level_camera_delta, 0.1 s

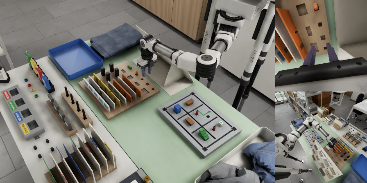R 54 1027 1160, 0 100 0, 80 0 60, 32. Base. Camera 1138, 0 71 70, 100 0 0

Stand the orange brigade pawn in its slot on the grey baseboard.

R472501547500500501500
